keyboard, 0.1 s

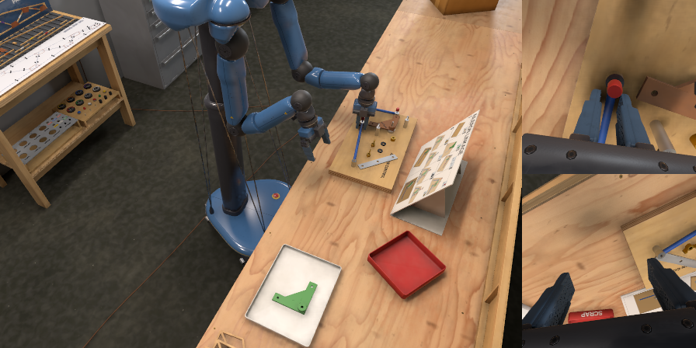R 182 1118 1129, 33 93 -14, 63 -10 77, 94. L 405 1241 1397, -1 100 -6, 96 0 -29, 23. Base. Camera 1286, -3 74 67, 100 3 0

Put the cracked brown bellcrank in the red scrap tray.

L> r9
